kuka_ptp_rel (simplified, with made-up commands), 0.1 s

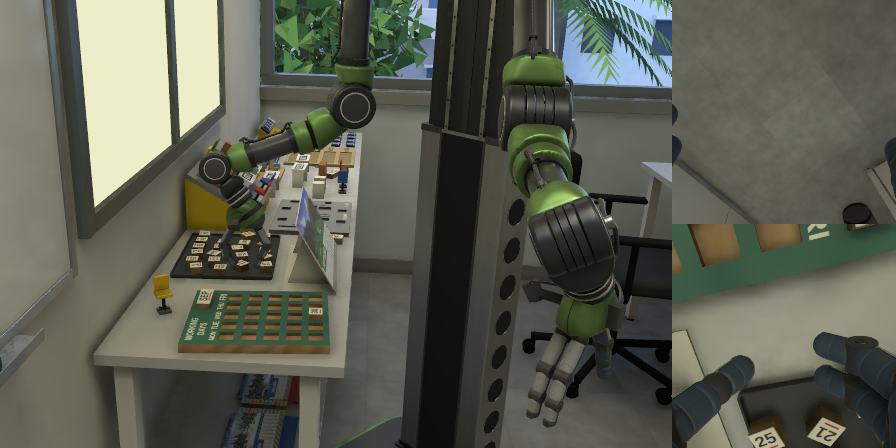R joints 32 -6 78 12 -109 16, 304 -330 75, 3 0 -100, 67 -74 2, 37, tips 0 -28 145, 12 27 146, -12 26 146. L joints 41 32 53 -28 -115 -46, 442 594 234, 0 0 -100, -100 0 0, 126, tips 0 75 145, 12 -74 147, -12 -74 147. Torso joints 840. Base. Camera 1198 957 720, -64 -69 -33, -74 67 3

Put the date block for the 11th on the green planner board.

R: PTP_REL {A1 2.87, A2 -0.80, A3 0.61, A4 -7.21, A5 1.29, A6 -10.68}
R: GRIP(37.0)
